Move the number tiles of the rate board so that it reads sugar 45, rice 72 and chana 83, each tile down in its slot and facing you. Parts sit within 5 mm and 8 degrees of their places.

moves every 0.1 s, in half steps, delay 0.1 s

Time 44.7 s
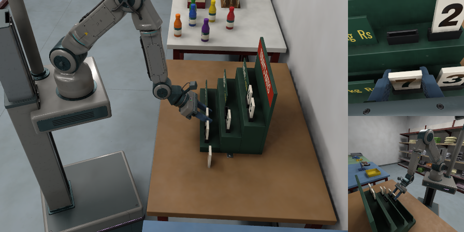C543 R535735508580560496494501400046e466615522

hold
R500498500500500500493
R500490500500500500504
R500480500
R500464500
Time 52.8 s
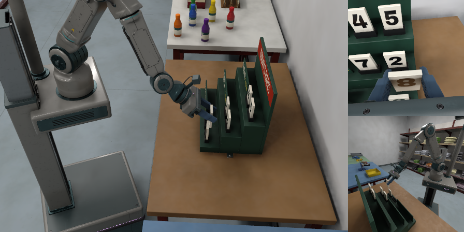C543 R535710487580560495494501400046e447603513

R502534604
R500560582e545524533
R500580556
R497578529
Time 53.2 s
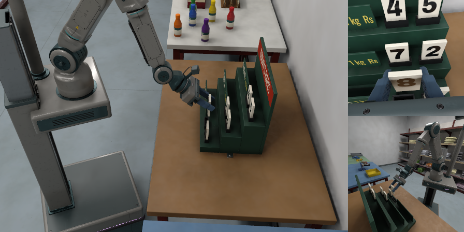C543 R535718506579561496494500400046e451603524

R497558514501498498500
R497532503
hold
hold
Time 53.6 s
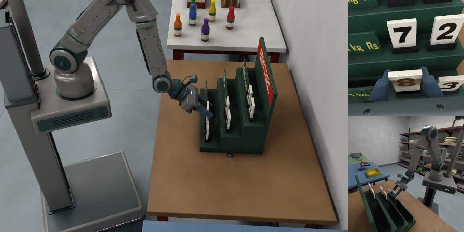C543 R535728508580560496495501400046e461610525

hold
hold
hold
R500506500
R500512500502500501500
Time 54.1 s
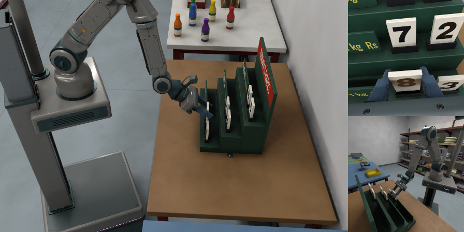C543 R535728508580560496495501400046e461610525

R500518500
R500520500
R497524501
R499522502
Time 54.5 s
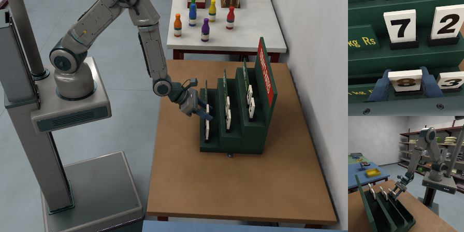C543 R535732508580560497495502400046e463613524

R499518502
R500514500
hold
hold
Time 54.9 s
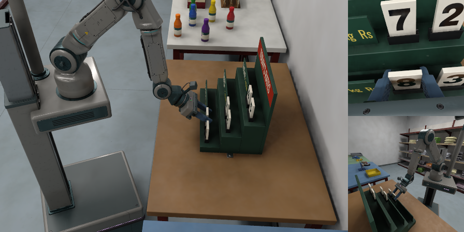C543 R534735508580560497495502400046e466615524

hold
R499500502500500500514
hold
hold
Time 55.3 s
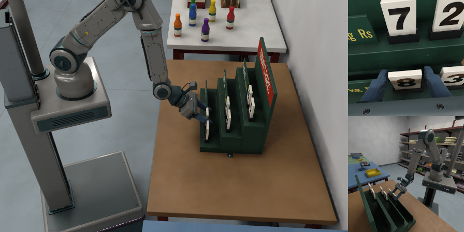C543 R534735508580560497495502400060e466616524

hold
R498498499
R492490499
R485478500
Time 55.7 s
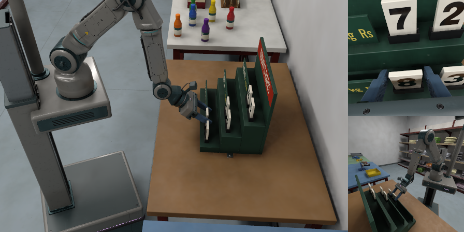C543 R534735508580560497495502400060e466616524

R474462501
R467448502500500500516
R459430501
R456414502500500500520
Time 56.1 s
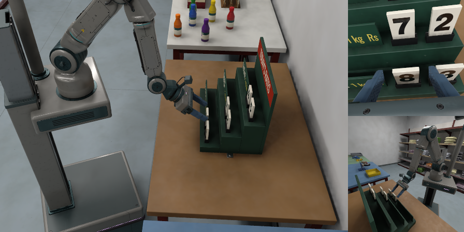C543 R529727508580560497495502400076e460610524

R452408502
R452412502500500500515
R459424501
R470432501
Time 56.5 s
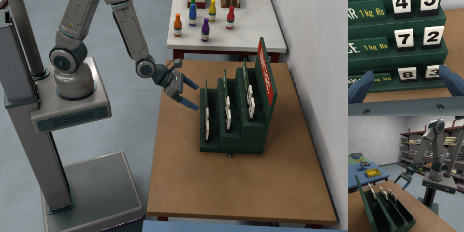C543 R519709509580560497495501400110e440596527

R487446501
R498456499
R504476500
R503490499
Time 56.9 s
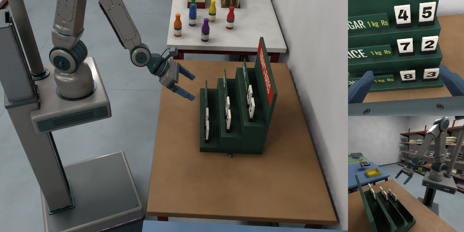C543 R517699509580560497495501400110e426591530

hold
hold
hold
hold
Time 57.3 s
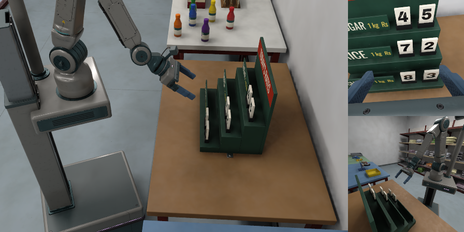C543 R517699509580560497495502400110e425590530

hold
hold
hold
hold
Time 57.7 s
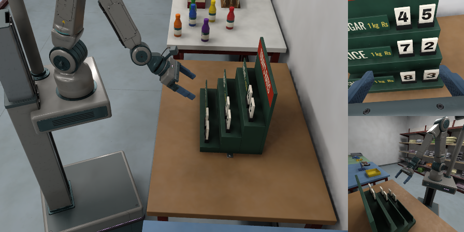C543 R517699509580560497495501400110e425590530

done
